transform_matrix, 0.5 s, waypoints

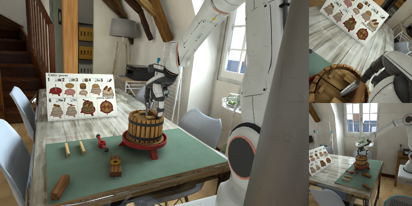R 660 -35 195, 0 -1 -100, 100 9 0, 58, tips 21 13 176, 21 121 178, 9 64 89, -14 61 80, -31 59 72. Base. Camera -160 338 463, 88 -40 -25, -39 -92 9
matrix: -0.086 0.996 0.005 0.660 0.996 0.087 -0.011 -0.035 -0.011 0.004 -1.000 0.195; gripper: 0.058; thumb: 0.021 0.013 0.176; index: 0.021 0.121 0.178; middle: 0.009 0.064 0.089; ring: -0.014 0.061 0.080; little: -0.031 0.059 0.072
base: 0.000 0.000 0.000

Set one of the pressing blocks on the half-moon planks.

matrix: -0.087 0.996 0.004 0.660 0.996 0.087 -0.011 -0.034 -0.012 0.003 -1.000 0.194; gripper: 0.071; thumb: 0.022 0.002 0.177; index: 0.022 0.127 0.178; middle: 0.009 0.061 0.100; ring: -0.014 0.057 0.089; little: -0.030 0.057 0.080
